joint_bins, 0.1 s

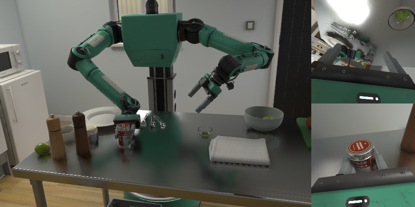R joints 80 6 -122 77 -8 -63 -57, 762 54 47, 96 18 -21, 18 -98 0, 48. L joints 47 64 -47 98 109 -73 -38, 576 317 139, 6 -67 -74, 89 38 -27, 110. Torso joints 727. Camera 1743 466 549, -91 -25 -33, -25 97 -4

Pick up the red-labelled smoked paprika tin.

128 128 128 128 128 128 128 88 140 118 115 124 125 126 110 255 128
